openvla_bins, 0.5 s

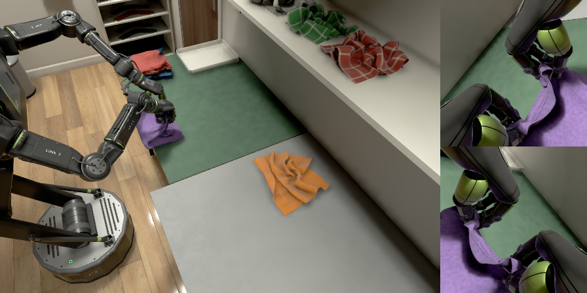R -244 -121 1294, 2 63 78, 63 -61 47, 0, tips 17 40 123, 22 56 126, 4 54 124, -13 50 122, -28 52 109. L -290 -194 1359, 4 65 76, -100 2 4, 0, tips 17 -40 123, 22 -55 126, 5 -53 125, -12 -48 122, -28 -50 109. Base. Camera 1803, 0 -65 -76

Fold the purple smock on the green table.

139 142 150 104 114 140 0 128 128 128 128 128 128 128 128 128 128 128 128 128 128 128 138 140 152 128 105 148 0 128 128 128 128 128 128 128 128 128 128 128 128 128 128 128 128 128 128
